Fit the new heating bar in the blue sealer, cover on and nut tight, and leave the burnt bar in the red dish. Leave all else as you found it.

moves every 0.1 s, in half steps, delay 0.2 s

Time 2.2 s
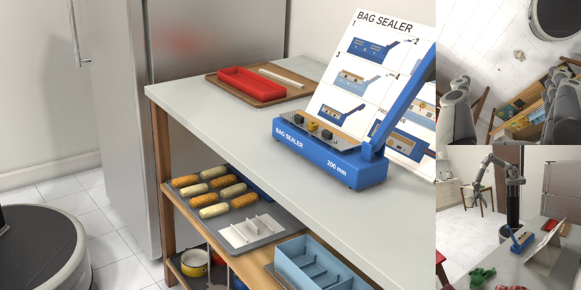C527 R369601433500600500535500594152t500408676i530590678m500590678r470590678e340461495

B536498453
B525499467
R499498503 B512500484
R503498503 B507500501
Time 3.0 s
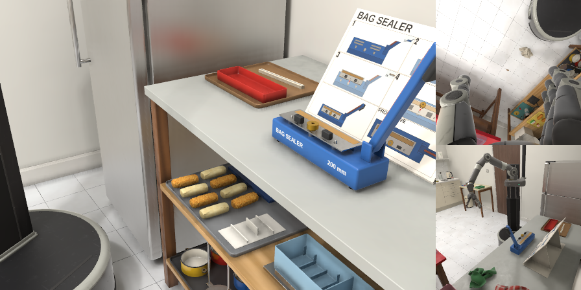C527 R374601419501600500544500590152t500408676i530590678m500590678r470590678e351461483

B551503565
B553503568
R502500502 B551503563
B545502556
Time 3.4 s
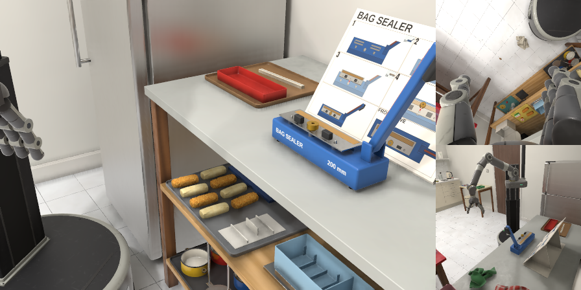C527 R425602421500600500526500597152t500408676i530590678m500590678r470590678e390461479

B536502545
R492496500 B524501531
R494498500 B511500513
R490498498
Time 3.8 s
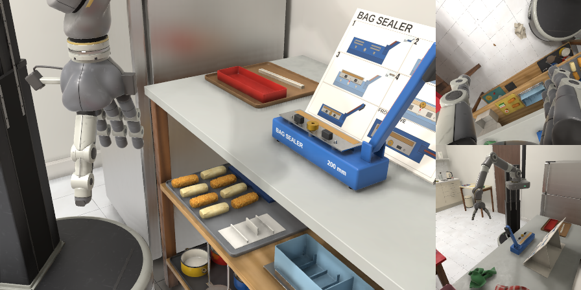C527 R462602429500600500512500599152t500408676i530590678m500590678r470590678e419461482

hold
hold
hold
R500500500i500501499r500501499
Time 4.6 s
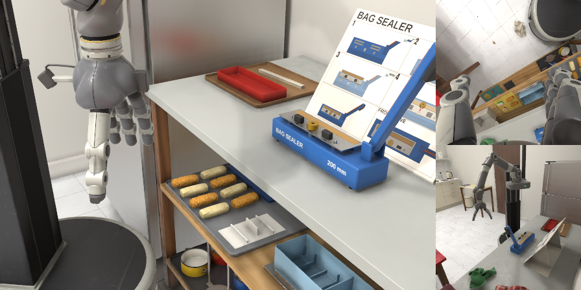C527 R462602428500600500512500599152t500408676i530598674m500590678r470598674e419461482

Ri500515490r500515490
Ri500510492r500510492
hold
hold
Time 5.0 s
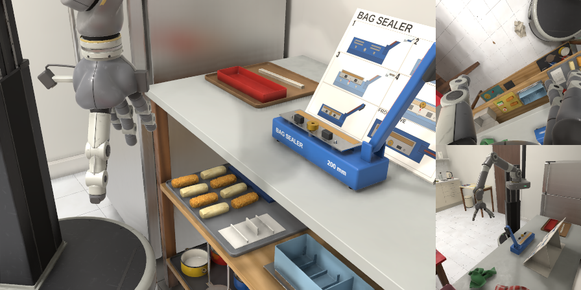C527 R462602428500600500511500599152t500407676i530623658m500590678r470623658e419461482

R504498502500510500500t500507500m500494500
R510496507500520500500t500512500m500488500
R517494513500538500500t500511500m500489500
R525492519500556500500t500509499m500490499r500502498
R533488524500570500500t500507499m500489499
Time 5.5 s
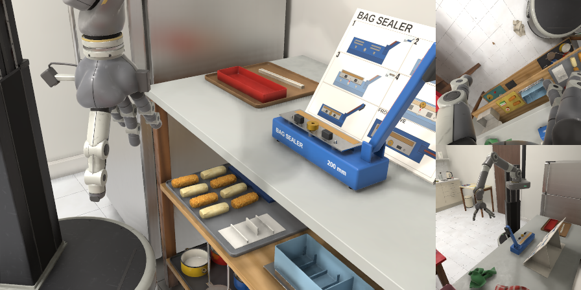C527 R463601429500600500523500597141t500416677i530623659m500581679r470623659e421460483

R537488526500580502500t500507500m500489500
R539488528500584502500t500507500m500488500
R541486528500586500500t500507500m500488500
R539486528500586500500t500508500m500488500
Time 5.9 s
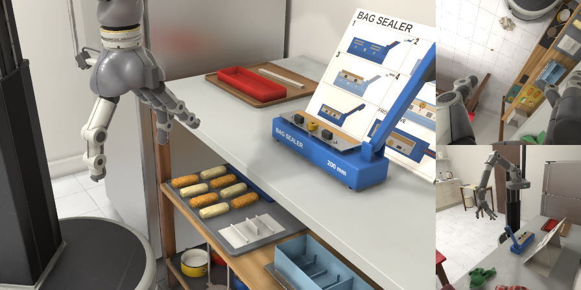C527 R471599435500600500572500569119t500425676i530623659m500568678r470622659e431457490

R539488528500584500500t500508499m500488500
R542490530500584500500t500508499m500488500
R544494532500584500500t500509500m500488500
R546496536500584500500t500509500m500488500
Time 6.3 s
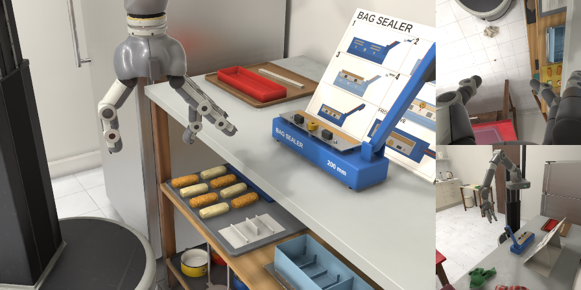C527 R479596441500600500600500509095t500434676i530623659m500553678r470622659e442455498

R548498539500584500500t500510500m500488500
R550500537500584500500t500510500m500488500
R550500537500584500500t500510500m500488500
R550500537500584500500t500512500m500495500
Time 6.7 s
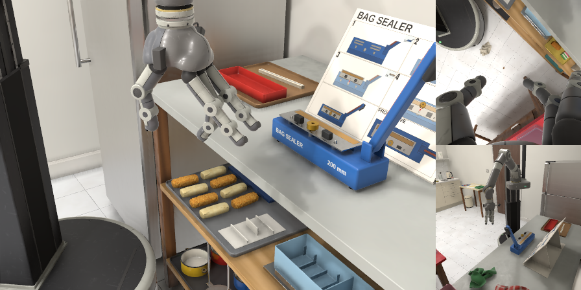C527 R490595449500600500584500446071t500444676i530623659m500538678r470622659e453456508

R550502539500586500500t500512500m500495500
R550500539500584500500t500512500
R550500539500584500500t500512500
R548500537500586500500t500512500
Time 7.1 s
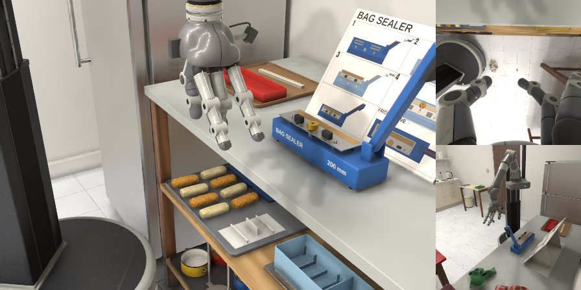C527 R501595457500600500532500405049t500457676i530623659m500529678r470622659e463460520

R548500537498584500500t500509498i500500499m500485496r500501499
R550500539498584500500t500503500i500502498m500499500r500503498
R550500539500584500500t500508498i500502498m500491497r500502498
R548502537500584500500t500501501i500505496m500507502r500503497
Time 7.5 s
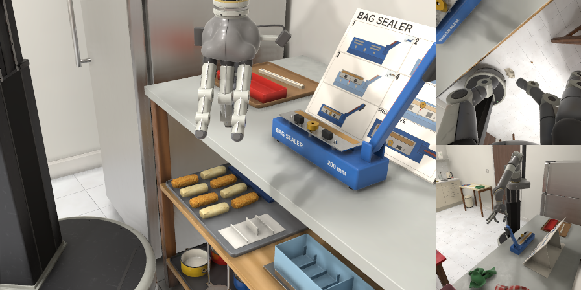C527 R512595466500600500466500406029t500469675i530621660m500521676r470622660e472465532

R550500535500584498500e531536558
R550500537500584498500r500501499e529538558
R550500539500586500500i500501499e525540551
R548502539500586500500e522540547
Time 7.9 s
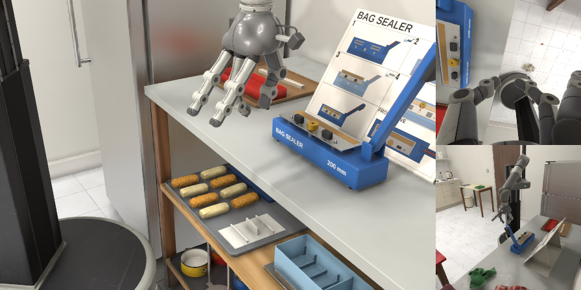C527 R523595474500600500415500447032t500471676i530624658m500526678r470625657e479473545

R552504539500582500500e520544543
R570510546498568500500e518550537
R585518555498550500500e516556529
R583522552500526500500e513558515
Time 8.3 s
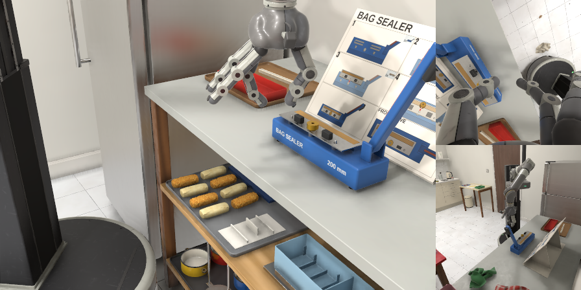C527 R535596483500600500400500509034t500470676i530625657m500527678r470625657e484483554

R572522542
R551516527500500498500
R531510516
R512504509
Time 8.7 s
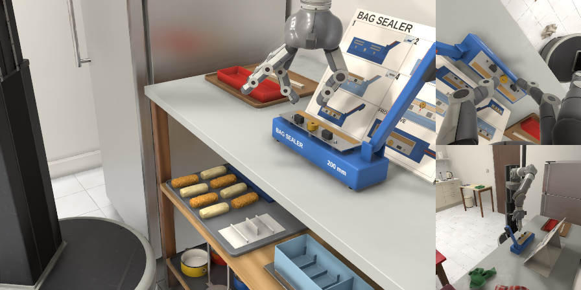C527 R553600494499600500403499526034t500470676i530625657m500527678r470625657e486495556

R502500502
hold
hold
R500508502500504500500
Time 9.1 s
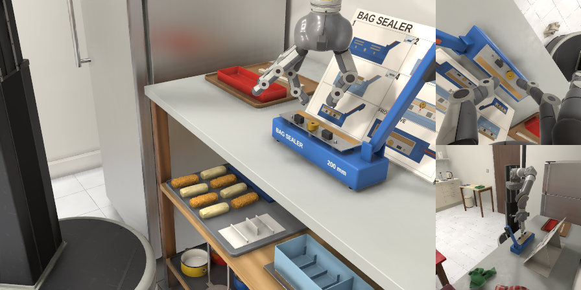C527 R555601495500600500403500526034t500470676i530625657m500527678r470625657e486496556

R500520506500510500500
R497536512500516500500
R495548516500522500500
R497550514500518500500
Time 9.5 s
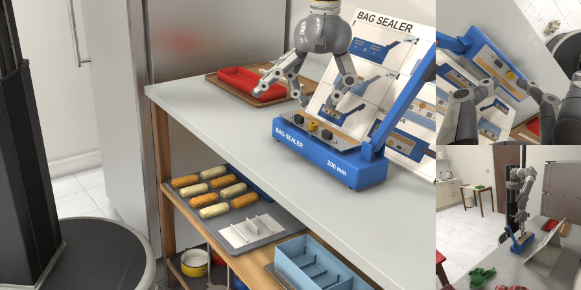C527 R555604496500600500405500531034t500470676i530625657m500527678r470625657e487499556

R498546508500512500500
R500534504
R498520502
R500508500500500498500
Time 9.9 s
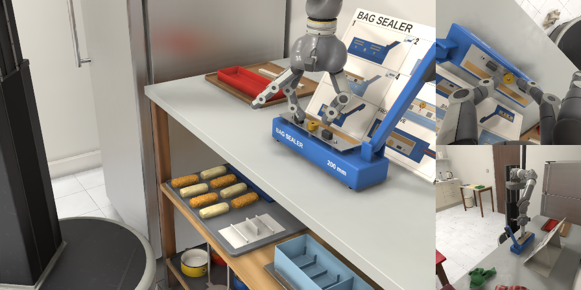C527 R554615498499600500409499542034t500470676i530625657m500527678r470625657e487505557

hold
hold
hold
Rt500505500m500495500
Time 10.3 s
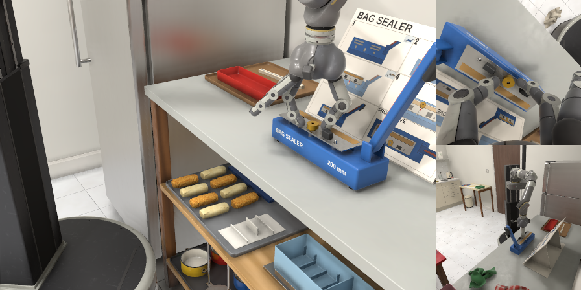C527 R555617499500600500410500543034t500470676i530625657m500527678r470625657e487505557

R498498500500498500500
Rt500506500m500495500
R500500500500498500500t500506500m500495500
R500500500500496500500t500501500m500495500
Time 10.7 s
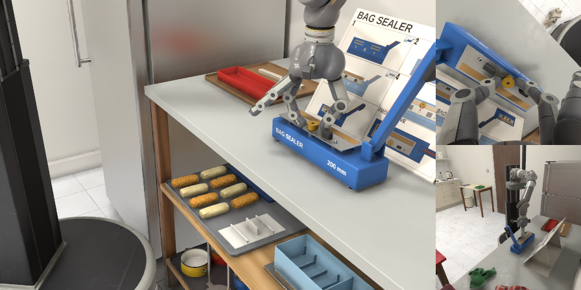C527 R554617499500600500409500542025t500474676i530625657m500523678r470625657e487505557

R500500500500494500500t500506498i500499501m500491497r500499501
R500500500500486500500t500517493i500496504m500475489r500494505
R500500500500472500500t500527488i500493506m500461479r500493506
R500500498500446500500t500530486i500491507m500458476r500492506
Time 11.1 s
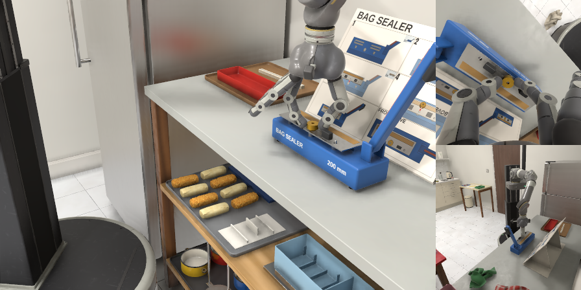C527 R554617499500600500407500536021t500476676i530624658m500520678r470623658e487505557

R500498498500422500500i500491507m500458476r500492506
R500498498500410500500i500494504m500458476r500492506
R500498498500408500500i500497502r500492505
R500498498500410500500r500492505
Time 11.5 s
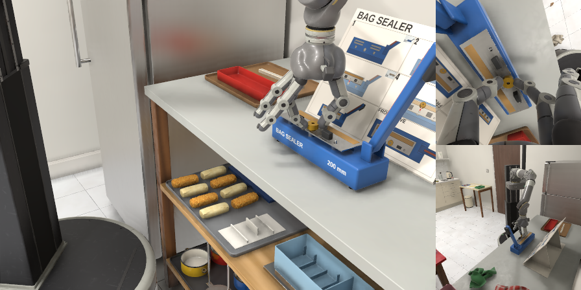C527 R554617498500600500402500482018t500478675i530609670m500520677r470613666e487502553

R498498500500410500500r500492505
R498498498500410500500r500492505e497486488
R500498498500408500500i500502498r500492505
R500498498500408500500r500493504
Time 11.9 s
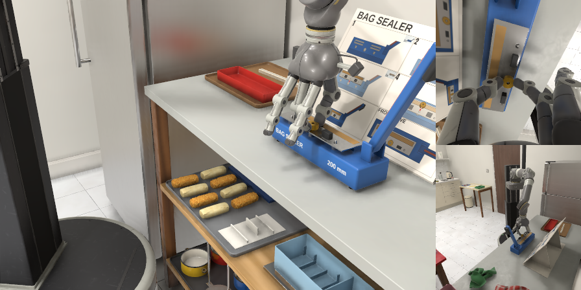C527 R555617498500600500437500422018t500478675i530605672m500519677r470603672e486499550

R498498498500416500500
R498498498500450500500
R498498498502484500500
hold
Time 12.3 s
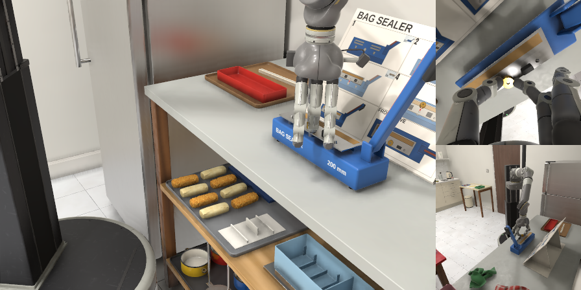C527 R555617499500600499490499400018t500478675i530602674m500519677r470597676e485496546

R498498498500502500500
hold
Rt500522491i500505497m500467484
Rt500508498i500502499m500488496
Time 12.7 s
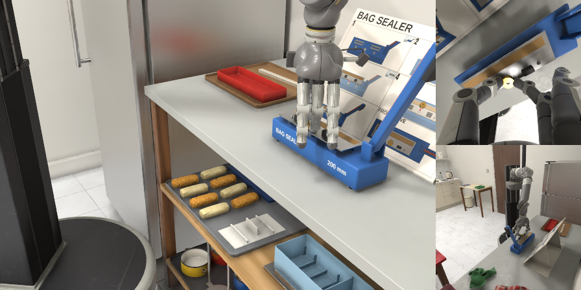C527 R555617499500600500492500400018t500478675i530602674m500519677r470597676e485496546

R498498498500504500500t500499500i500501500m500501500
R498498498500510500500t500498500i500499500m500502500
R500498498500522500500t500498499m500503499
R500500500500552500500t500497499i500498502m500504500
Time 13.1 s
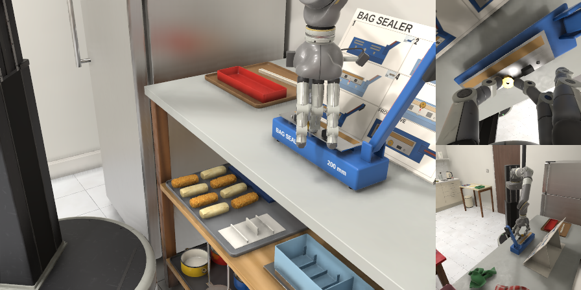C527 R554617498500600500488500401023t500475676i530602674m500521678r470597676e485496546

R500500500500580500500t500496499i500510494m500505500r500514492
R498500500500592500500t500495500i500516489m500504501r500517490
R500498502500594500500i500518488r500516490
R500500502500594500500t500499500i500514489m500502500r500513490
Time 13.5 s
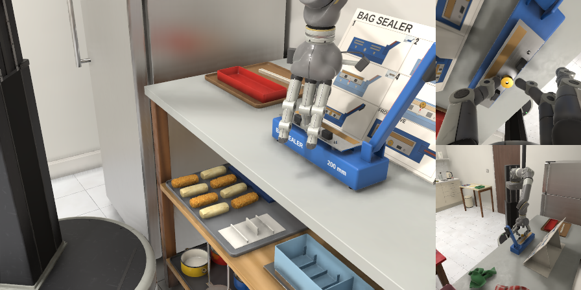C527 R554616498500600500439500421032t500470675i530609669m500526678r470608670e486498549

R500500502500592500500t500501500i500509493r500511491
R500498502500592500500m500501500r500509493
R500498500500594500500i500503497
R500500500500594500500
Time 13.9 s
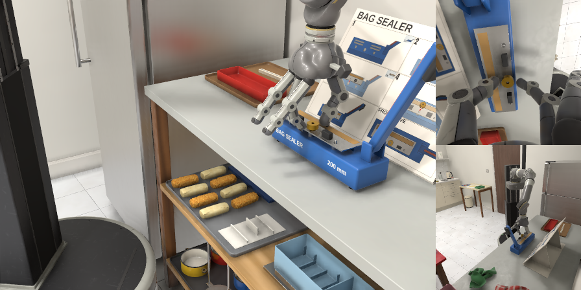C527 R554616498500600500402500482034t500470675i530623659m500527678r470622659e487501554

R500500500500588500500r500501499
R500500502500562500500e501516516
R500500500498536500500
R500498500498516500500
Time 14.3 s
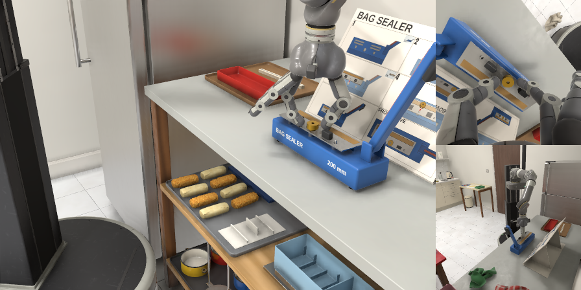C527 R554616498500600500410500544034t500470675i530624657m500528678r470625657e487505557

R500498500500504500500
hold
hold
R500500500500498500500t500504500m500495500
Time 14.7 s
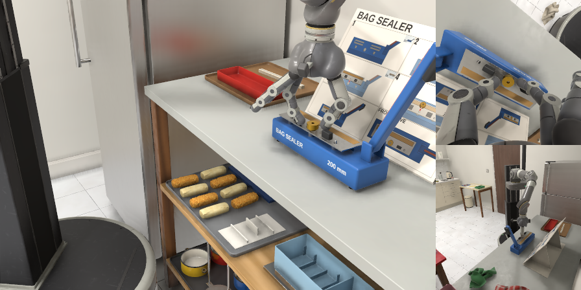C527 R554616498500600500414500551034t500470675i530624657m500528678r470625657e487505558

hold
R500500500500498500500t500504500m500495500
R500500500500496500500t500504500m500495500
R500500500500492500500t500504500m500495500
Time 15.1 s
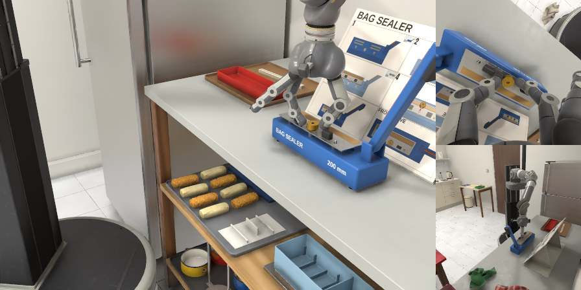C527 R554616498500600500413500550026t500474675i530624657m500523678r470625657e487505558

R500498500500484500500t500499500m500499499
R500500500500462500500t500502499i500498502m500494498r500498502
R500500500500438500500t500506498i500493506m500489496r500493506
R500500498500416500500t500509497i500493506m500486495
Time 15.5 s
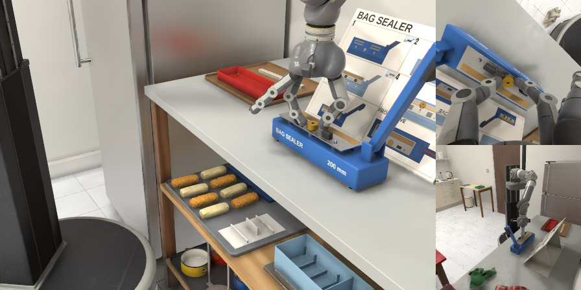C527 R554616499500600500406500535023t500475675i530624657m500521678r470625657e487504557

R500500498500402500500i500492506r500492506
R500498498500398500500i500492506m500486495r500492506
R500498498500398500500t500508498i500492506r500492506
R500498498500396500500i500492505r500492505
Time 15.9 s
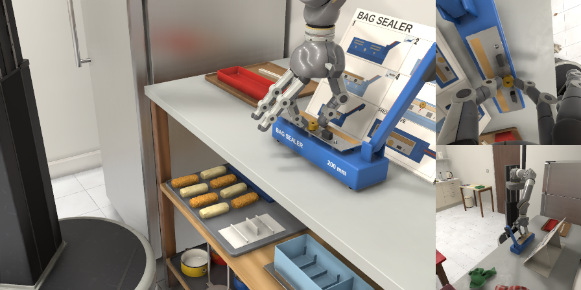C527 R554616498500600500407500464020t500476675i530615665m500519677r470615665e486500553

R500500498500396500500i500492505r500492505e499488478
R502500498500396500500i500492505r500492505
R502500500500394500500i500492505m500487495r500492505
R500498500500394500500i500493504r500493504
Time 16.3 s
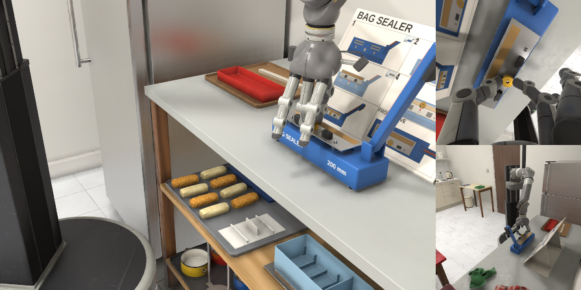C527 R554616498500600500462500407019t500476675i530605671m500519677r470605671e485496548

R500500500500392500500
R500500500500392500500
R500498500500394502500
R500500500500392502500i500499500r500498501
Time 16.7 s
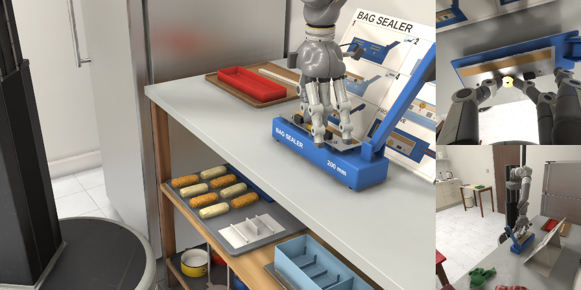C527 R555616498500600500544500410019t500476675i530599675m500519677r470599675e484493542

R500500500500392500500
R498498500500392500500
R498500500500392500500i500497501
R498500500500392500500
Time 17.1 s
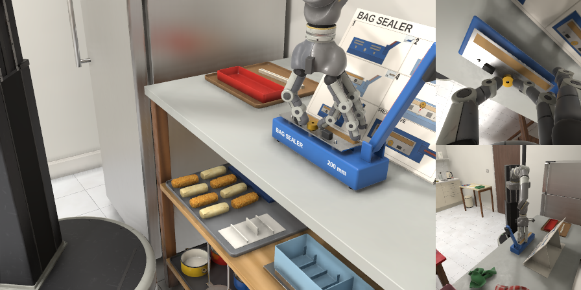C527 R555616499500600500596500473019t500477675i530597675m500519677r470598676e482491536

R498498498500392500500e495498480
R498500498500392502500
R498500498500394500500
R498500498500394500500
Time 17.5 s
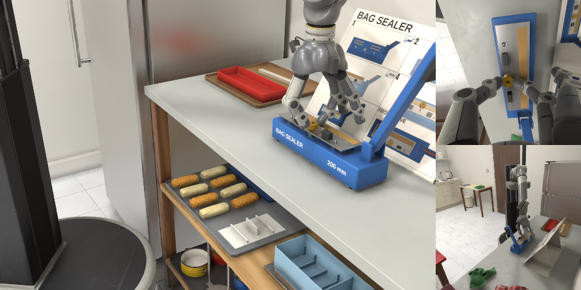C527 R555616499500600500584500555019t500477675i530595676m500520678r470597676e480490531

R498500498500394500500
R498500498500396500500
R498498498500420500500
R500500498500464500500
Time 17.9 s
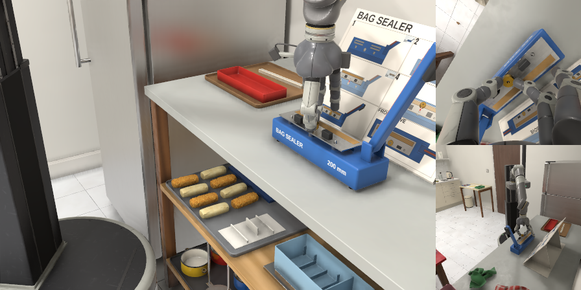C527 R555616499500600500516500599019t500477675i530595676m500520678r470597676e478490525

R500500498
hold
hold
Rt500504499m500493498
R498498498t500499500m500499500
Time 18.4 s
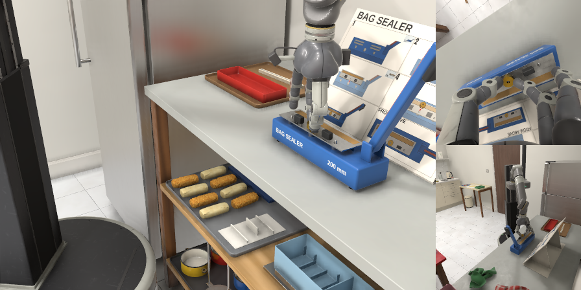C527 R555616499500600500500500600019t500477675i530595676m500520678r470597676e478490524

R498494498500506500500t500498500m500501500
R500490498500514500500t500497500m500502500
R500488500500534500500t500496500m500503499
R500490502500556502500t500496500m500503499
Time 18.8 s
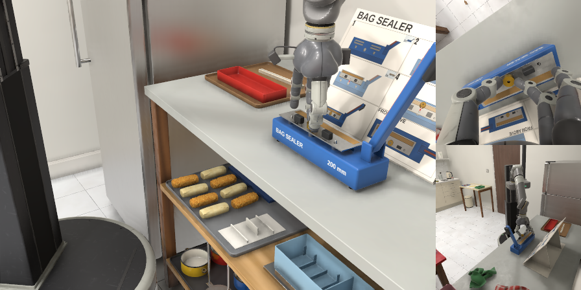C527 R555614498500600500505500600024t500476675i530595676m500523678r470597676e478489524

R500496502500580502500t500497500i500511494m500504500r500510494
R502498502500600500500t500498500i500519489r500516490
R500500500500608500500t500498500i500520488r500516490
R500500500500608500500i500518488r500516489
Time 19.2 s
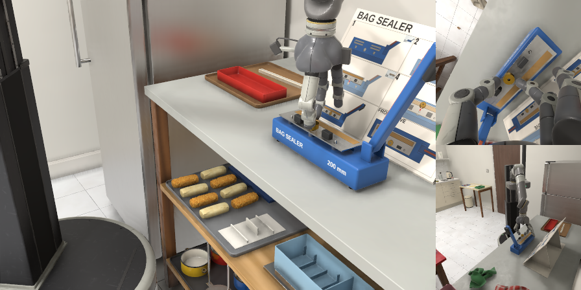C527 R555613498500600500561500579031t500472675i530604671m500526678r470605671e479488528

R500500500500608500500i500511492r500512491
R500500500500608500500i500507494r500508493
R500500500500608500500i500504497r500505496
R500500498500608500500
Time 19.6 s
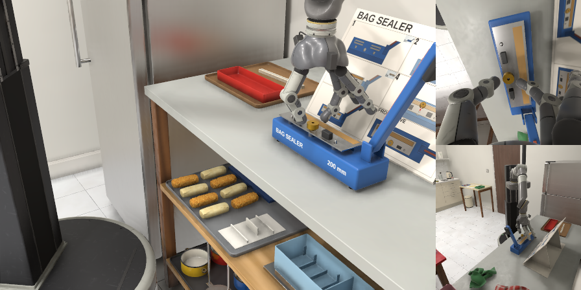C527 R555613498500600500600500507033t500471675i530622659m500527678r470622659e481489534

R500498500500608500500
R500498500500608500500e508506534
R498500500500608500500
R500502502500608500500
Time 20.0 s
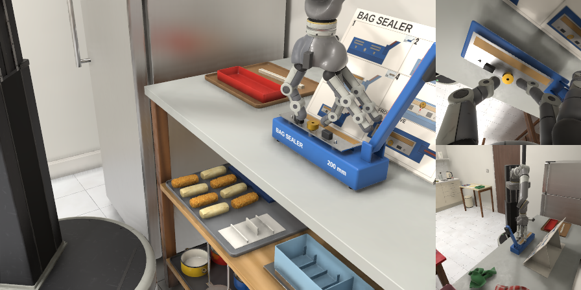C527 R555613498500600500571501430033t500471675i530624657m500527678r470625657e483491540

R500500500498608500500
R500498500498608500500
R498500500500608500500
R498502500500608500500
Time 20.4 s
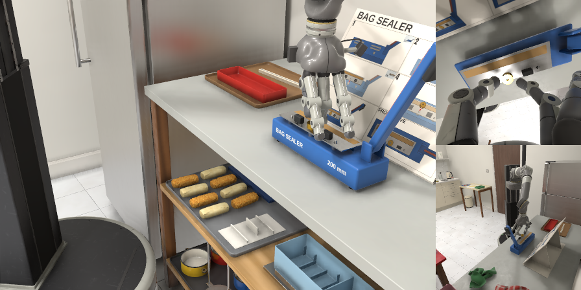C527 R555613498500600500494500400033t500471675i530624657m500527678r470625657e485493546

R500500500500606500500
R500500502500604500500
R500500500498602500500
R500500500498602500500
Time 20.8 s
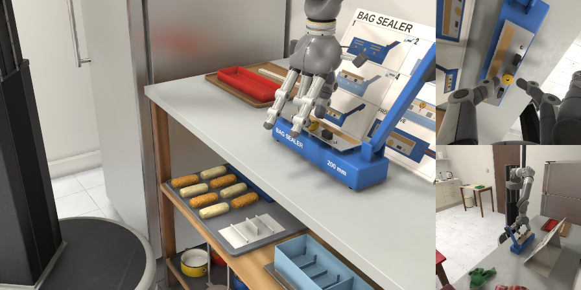C527 R554613498500600501422500438033t500471675i530624657m500527678r470625657e486497551

R498502500500602500500
R500500502500602500500e503524524
R500504500500590500500
R500510502500572500500
